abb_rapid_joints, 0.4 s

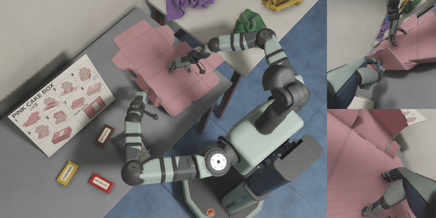R joints 88 29 67 82 27 0 -88, 568 -58 13, 3 3 -100, 61 79 4, 81, tips 13 -11 102, 18 89 104, 3 90 105, -11 90 102. L joints 106 66 62 110 30 -2 -87, 507 219 108, 8 -13 -99, -74 66 -15, 0, tips 28 -65 79, 24 -92 102, 4 -34 54, -9 -31 49. Torso joints 695. Base. Camera -32 560 1585, 28 -25 -93, -62 -79 2
T_ROB_R: MoveAbsJ [88.3,28.7,67.4,82.2,27.4,0.0,-87.9], vmax, fine, tool0;
T_ROB_R: g_MoveTo 80.6;
T_ROB_R: Set_thumb [13.3,-11.2,102.0];
T_ROB_R: Set_index [17.8,89.1,104.2];
T_ROB_R: Set_middle [3.3,89.8,105.5];
T_ROB_R: Set_ring [-10.5,89.9,102.2];
T_ROB_L: MoveAbsJ [105.8,65.5,62.1,109.8,29.8,-2.4,-86.7], vmax, fine, tool0;
T_ROB_L: g_MoveTo 0.0;
T_ROB_L: Set_thumb [27.9,-65.5,79.3];
T_ROB_L: Set_index [23.6,-91.8,102.1];
T_ROB_L: Set_middle [4.4,-33.7,53.6];
T_ROB_L: Set_ring [-8.5,-31.4,49.2];
Set_torso [694.8];
Set_base [0.0,0.0,0.0];

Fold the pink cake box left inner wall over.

T_ROB_R: MoveAbsJ [86.2,28.0,66.6,80.6,26.3,0.0,-88.7], vmax, fine, tool0;
T_ROB_R: g_MoveTo 73.2;
T_ROB_R: Set_thumb [16.3,-6.2,103.0];
T_ROB_R: Set_index [17.8,89.0,104.3];
T_ROB_R: Set_middle [3.1,79.8,108.0];
T_ROB_L: MoveAbsJ [96.6,61.1,64.3,112.9,22.7,9.3,-86.8], vmax, fine, tool0;
T_ROB_L: Set_thumb [28.0,-65.2,79.2];
T_ROB_L: Set_index [25.8,-93.5,101.7];
T_ROB_L: Set_middle [4.4,-33.8,53.5];
T_ROB_L: Set_ring [-8.5,-31.4,49.1];
Set_torso [697.8];
